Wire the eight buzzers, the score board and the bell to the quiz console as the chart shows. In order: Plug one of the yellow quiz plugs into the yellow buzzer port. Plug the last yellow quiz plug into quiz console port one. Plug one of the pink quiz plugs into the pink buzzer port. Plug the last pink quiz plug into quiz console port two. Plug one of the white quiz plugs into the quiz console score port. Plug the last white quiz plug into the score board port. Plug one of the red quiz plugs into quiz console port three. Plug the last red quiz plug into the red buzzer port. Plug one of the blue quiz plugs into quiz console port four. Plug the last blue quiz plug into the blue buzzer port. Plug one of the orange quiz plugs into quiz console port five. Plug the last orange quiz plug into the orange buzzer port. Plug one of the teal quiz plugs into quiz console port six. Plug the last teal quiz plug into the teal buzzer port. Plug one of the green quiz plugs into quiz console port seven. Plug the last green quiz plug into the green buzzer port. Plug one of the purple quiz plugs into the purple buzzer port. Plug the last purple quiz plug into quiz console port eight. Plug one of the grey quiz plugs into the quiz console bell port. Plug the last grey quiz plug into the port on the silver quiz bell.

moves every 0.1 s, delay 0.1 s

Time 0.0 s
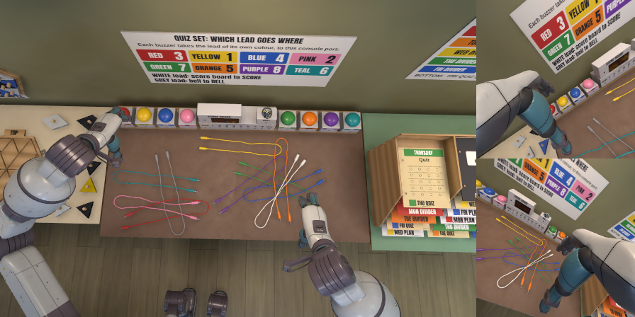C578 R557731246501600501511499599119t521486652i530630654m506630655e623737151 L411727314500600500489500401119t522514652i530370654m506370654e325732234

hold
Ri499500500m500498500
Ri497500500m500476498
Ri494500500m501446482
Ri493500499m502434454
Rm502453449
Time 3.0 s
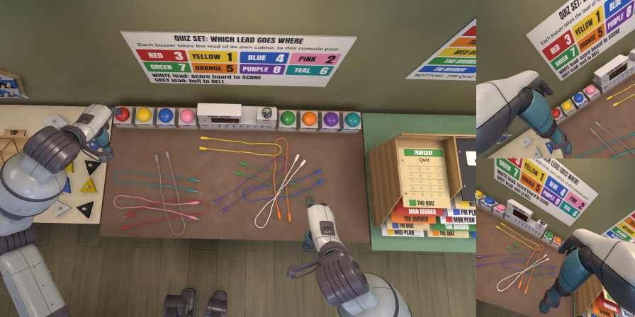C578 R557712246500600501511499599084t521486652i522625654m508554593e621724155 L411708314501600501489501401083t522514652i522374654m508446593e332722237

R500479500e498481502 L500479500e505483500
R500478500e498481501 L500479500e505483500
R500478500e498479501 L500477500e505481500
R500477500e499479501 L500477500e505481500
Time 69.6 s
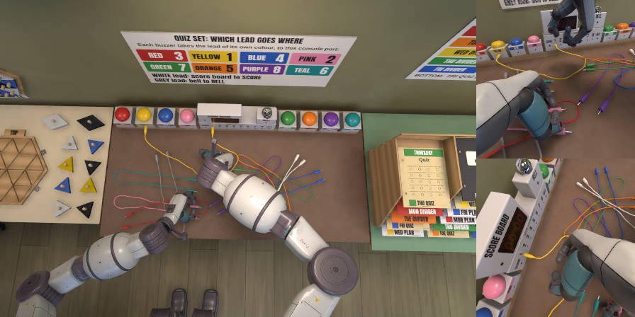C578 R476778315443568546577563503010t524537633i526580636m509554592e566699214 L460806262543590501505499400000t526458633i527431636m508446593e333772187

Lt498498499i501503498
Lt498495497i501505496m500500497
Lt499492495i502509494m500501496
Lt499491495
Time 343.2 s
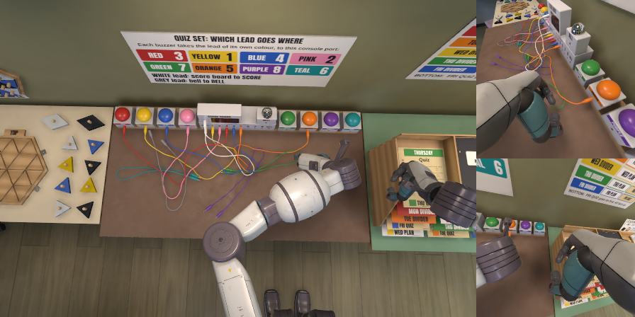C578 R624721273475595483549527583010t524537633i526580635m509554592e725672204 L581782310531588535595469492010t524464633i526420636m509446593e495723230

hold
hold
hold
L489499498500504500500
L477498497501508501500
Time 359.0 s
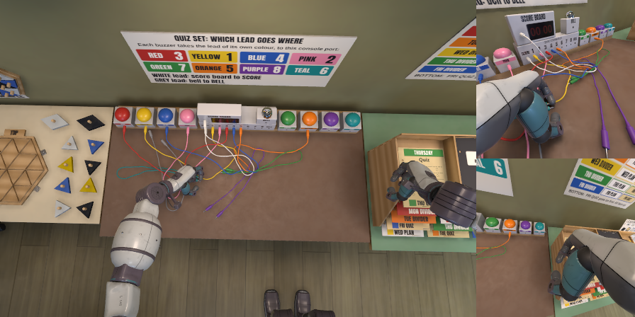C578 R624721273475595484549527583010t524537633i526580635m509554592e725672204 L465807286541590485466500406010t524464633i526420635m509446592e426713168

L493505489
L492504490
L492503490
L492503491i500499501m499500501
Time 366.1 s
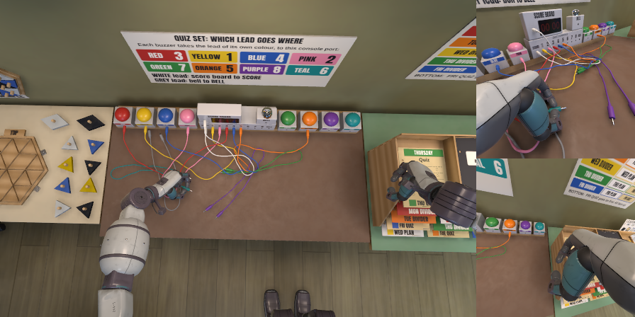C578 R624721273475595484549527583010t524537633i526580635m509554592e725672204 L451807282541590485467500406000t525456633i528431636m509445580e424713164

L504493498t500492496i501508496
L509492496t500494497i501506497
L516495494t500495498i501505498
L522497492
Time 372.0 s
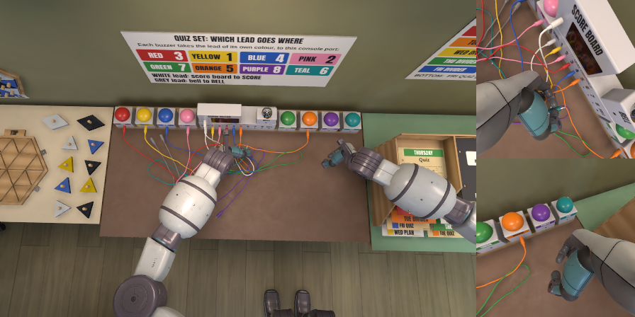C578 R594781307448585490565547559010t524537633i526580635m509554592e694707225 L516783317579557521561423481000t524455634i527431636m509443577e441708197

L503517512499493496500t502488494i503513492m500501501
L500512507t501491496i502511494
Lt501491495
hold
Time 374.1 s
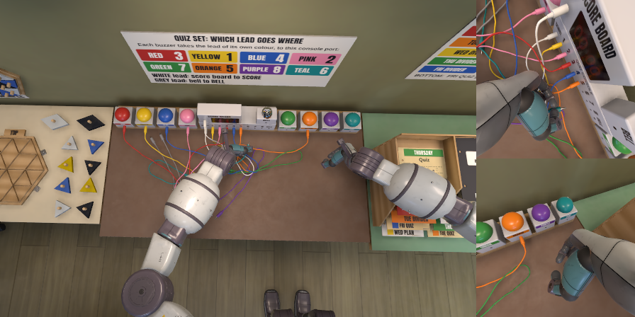C578 R594781305449585490564546561010t524537633i526580635m509554592e695707225 L516788320578557527562423485000t524455633i528431637m509444578e444711199

R503485470504492494500e516484494 L502497501503497514500t502490496i502512492m500500501
R504481462506490492500e519482492 L503497501503496517500t502491496i502511493
R505480456506489491500e520484491 L504497501503496519500t502489495i502513492
R505478455506489491500e519483490 L504497503504496520500t502487494i502515490e513489517
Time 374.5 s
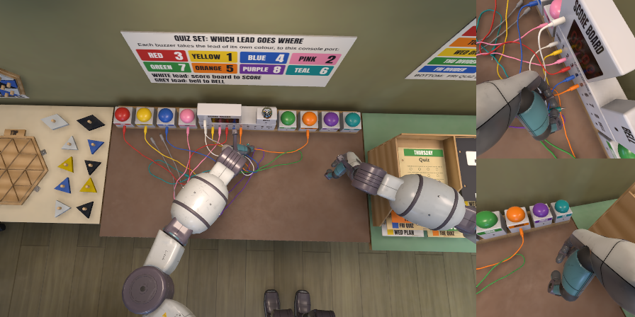C578 R597773290460591491560533573010t524537633i526580635m509554592e702700222 L517787321562572533578439486000t524455633i528431637m509444579e446707203

R504480456506489491500e517484491 L504498503503495521500t502485493i502516489
R503481460506489492500e514485492 L504498503503495521500t503483491i503518487
R503486468504492494500e511489494 L504499503502495521500t503481490i502520486
R502490478503494496500 L504499503502495521500t503480489i503521485
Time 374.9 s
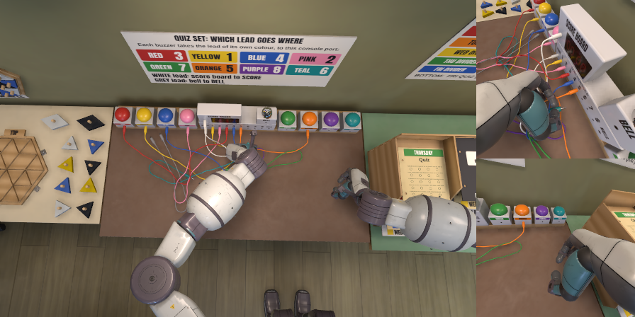C578 R599767276469595495553522582010t524537633i526580635m509554592e708694218 L516787322540583538591461488000t524455634i527431637m509444579e452704210

R501495489 L504498503502495521500
L504500503502495521500
L505499504501495521500e531498524
L505500504500495521500e534498524
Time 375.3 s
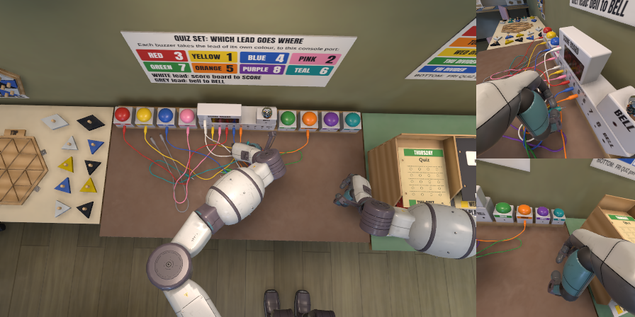C578 R599766273471596495551520583010t524537633i526580635m509554592e709694218 L517787324510590542600492495000t524455634i527431637m509444579e462704219

L505500503500495521500e536499523
L504500503500495521500e537501522
L504502505500495520500e538504521
L503505508499495518500e538507519
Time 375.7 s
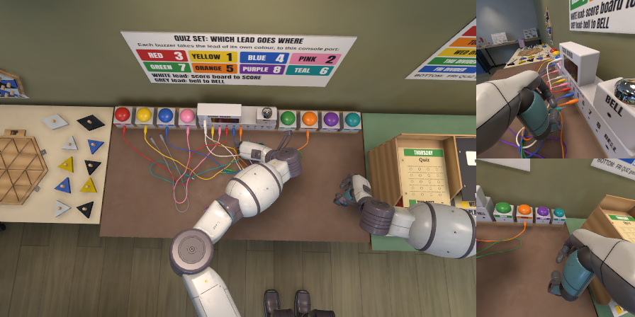C578 R599766273471596495551520583010t524537633i526580635m509554592e709694218 L517787325483589542598519501000t524455634i527431637m509444579e476704227

L502508512499496516500e539509516
L500512515499497514500e538511514
L499514517500498511500e535512511
L499515516500498507500e529512508
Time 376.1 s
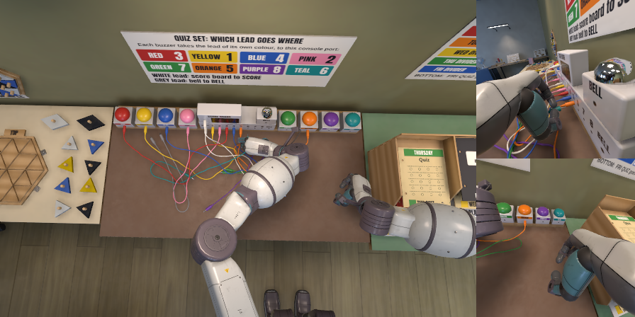C578 R599766273471596495551520583010t524537633i526580635m509554592e709694218 L516792332466585540593535504000t524455634i527431637m509444579e491708233

L499508511500499504500
L500504504
Lt503481490i504519487
L500500499501500500500t502485492i503516489m500499499
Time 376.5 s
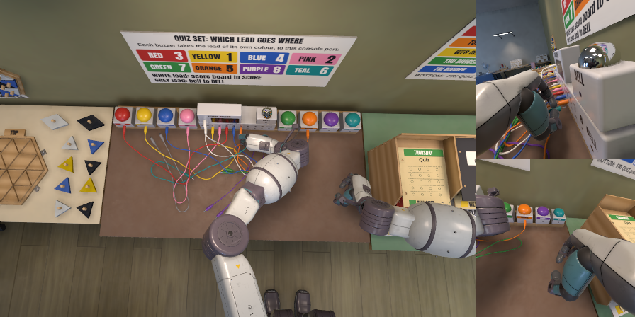C578 R599766273471596495551520583010t524537633i526580635m509554592e709693218 L515793333464584540593537505000t524455634i527431637m509444579e495710234

Lt502489495i503512492m500499498
Lt501491496i501511493
Lm500501500
hold
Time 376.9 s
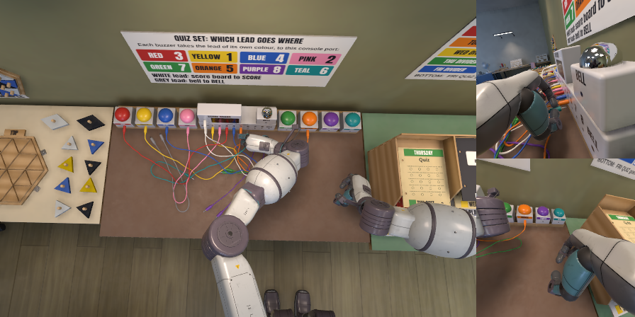C578 R599766273471596495551520583010t524537633i526580635m509554592e709693218 L515793333464584540593537505000t524456634i527431636m509444577e495710234

hold
hold
L502501504499501500500
L502501507499503500500
L502501508
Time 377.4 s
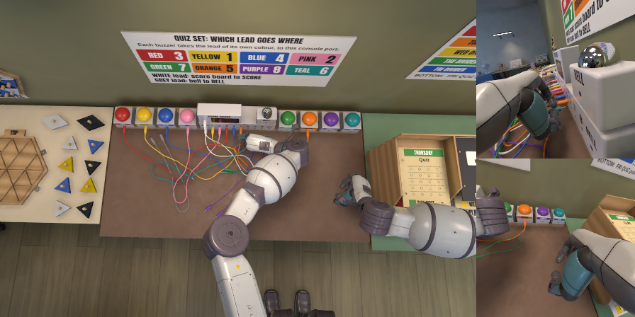C578 R599766273471596495551520583010t524537633i526580635m509554592e709693218 L516793335465585540593538502000t524456634i527431636m509445578e496710234

L500500507
L501500506500500499500
L500500505
L500500504
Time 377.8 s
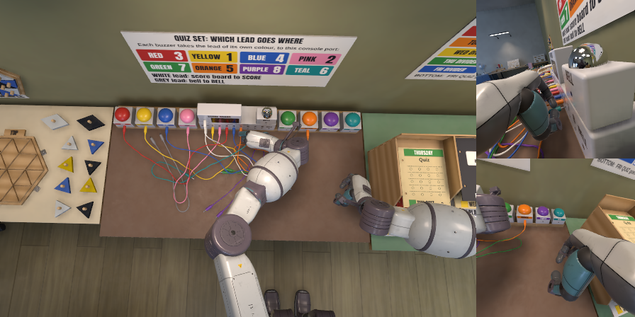C578 R599766273471596495551520583010t524537633i526580635m509554592e709693218 L516794337465585540593537502000t524456634i527431636m509445578e497710235

L500500505t502490495m500500501
Lt503488494i503512492
Lt503486493i503514491
Lt503484492i503516490
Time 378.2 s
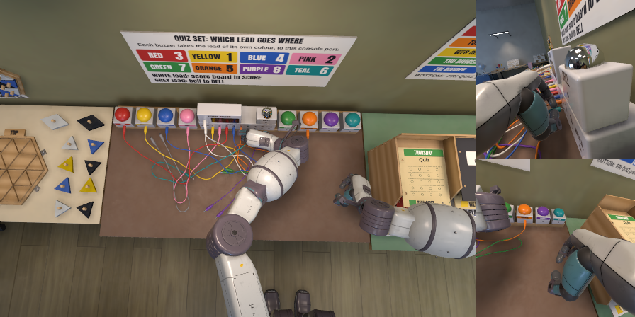C578 R599766273471596495551520583010t524537633i526580635m509554592e709693218 L516793338465585540593537502000t524456634i529431636m509445579e498710235

Lt503482490i502518488
Lt504480489i503520487
Li503520486
hold
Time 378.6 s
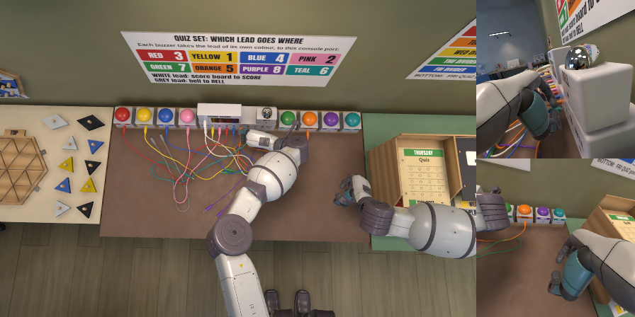C578 R599766273471596495551520583010t524537633i526580635m509554592e709693218 L517794338466585540593537502000t523456634i527431637m509445579e498710235

hold
hold
L499500502
L500500504
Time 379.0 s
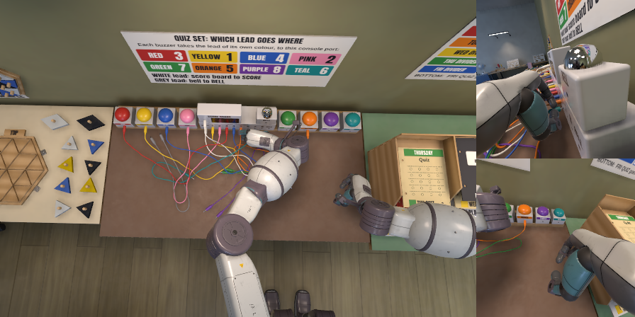C578 R599766273471596495551520583010t524537633i526580635m509554592e709693218 L516794338465585540593537502000t523456634i527431637m509445579e498711235

L500500506
L500500506
L501500505
L502500504
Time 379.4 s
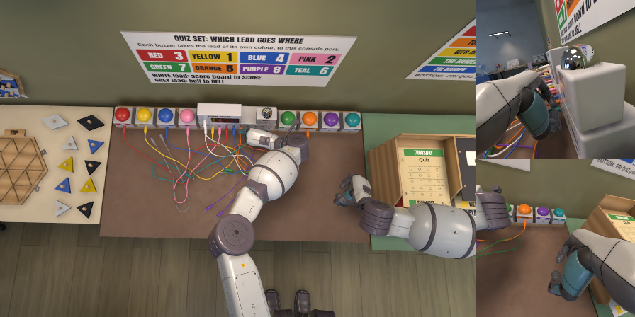C578 R599766273471596495551520583010t524537633i526580635m509554592e709693218 L517794339465585540593537502000t523455634i527431637m509445579e500711235

L501501504
L500501504
L499501504
hold
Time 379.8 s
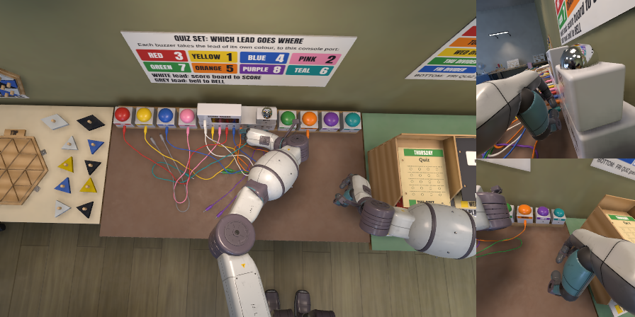C578 R599766273471596495551520583010t524537633i526580635m509554592e709693218 L516794340465585540593537502000t523455634i527431637m509445579e500711235

L499500504
L499499504
L499498504
L500498504
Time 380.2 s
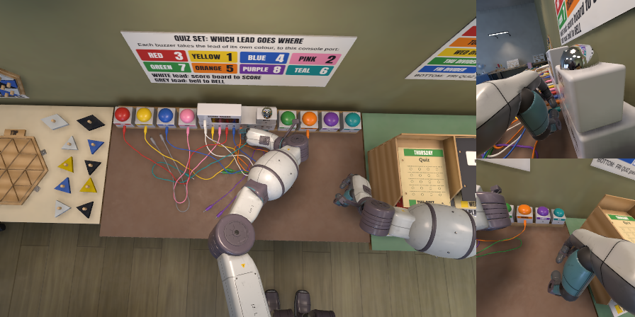C578 R599766273471596495551520583010t524537633i526580635m509554592e709694218 L516794340465585540593537502000t523455634i527431637m509445579e499711235

L501498504
L502498504
L502499504
L502499504
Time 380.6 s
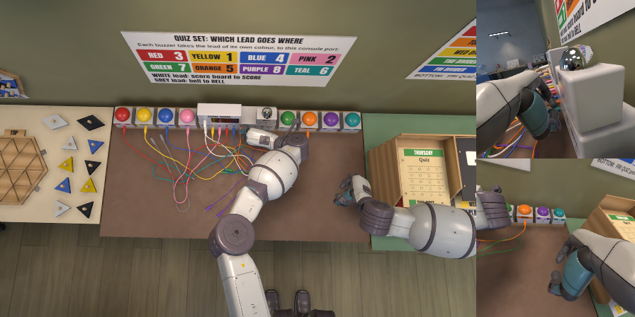C578 R599766273471596495551520583010t524537633i526580635m509554592e709693218 L516794340465585540593537502000t523455634i527431637m509445579e500711235

L502500504
L502501505
L501500506
L501500507
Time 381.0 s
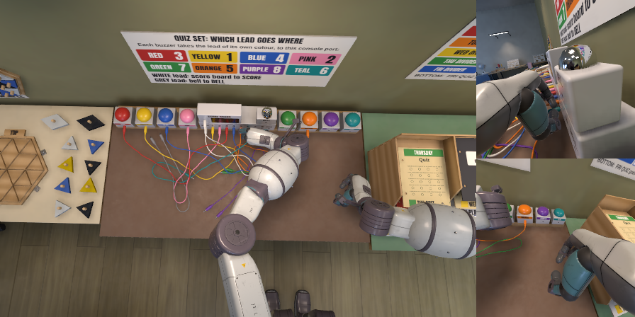C578 R599766273471596495551520583010t524537633i526580635m509554592e709693218 L517794340465585540593537502000t522455634i527431637m509445579e500711235

L501500507
L501500508
L502500507
L502500507t507480489
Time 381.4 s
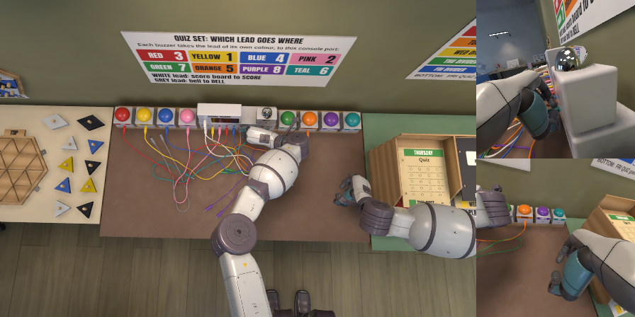C578 R599766273471596495551520583010t524537633i526580635m509554592e709694218 L516794341465585540593537502000t522455634i527431637m509445579e501712236

hold
Lt505480488
hold
hold
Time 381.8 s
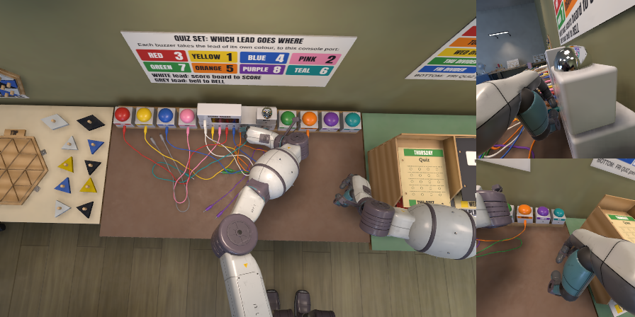C578 R599765273471596495551520583010t524537633i526580635m509554592e709693218 L516794342465585540593537502000t521455633i527430637m509445579e502712236

hold
L502500503
L501499501e501496502
L501499499
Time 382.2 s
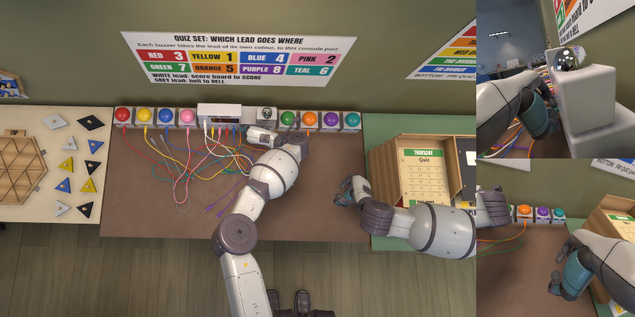C578 R599766273471596495551520583010t524537633i526580635m509554592e709693218 L516794342465585540593537502000t521455633i527430637m509445579e502711236

L500499497
hold
hold
hold
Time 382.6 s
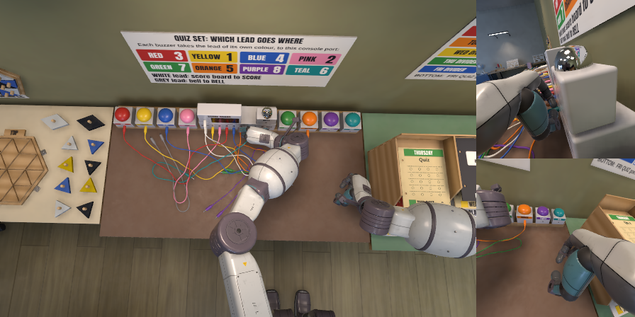C578 R599766273471596495551520583010t524537633i526580635m509554592e709694218 L517794341465585540593537502000t522455633i527430637m509445579e501711236

hold
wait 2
L501500499t502489495i502511494
L501501500t500499500i500500501
L501501501t500501500i500499500
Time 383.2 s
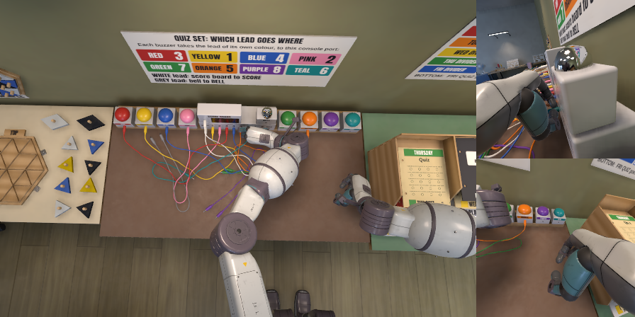C578 R599766273471596495551520583010t524537633i526580635m509554592e709694218 L516794341465585540593537502000t521455633i527430637m509445579e501711236

hold
Lt500502500i500499499
L500500500t500502500i500499500
L502495496t500505500i499495500m500500501
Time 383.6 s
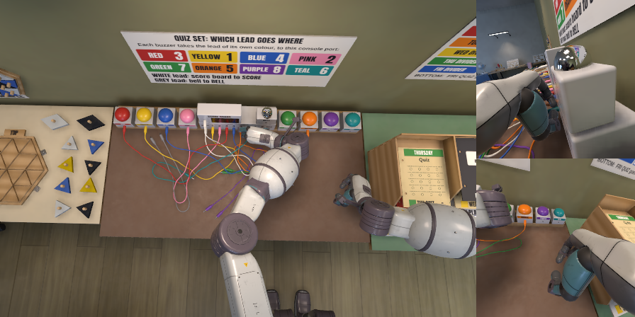C578 R599766273471596495551520583010t524537633i526580635m509554592e709694218 L517794341465585540593537502000t521457633i527428637m509445579e501711236

L504489491t502508500i499490499m500501507
L503483485m500502509
L500481479t502503500i500496499m500501509
L496480472499501499500m500500507e469482494
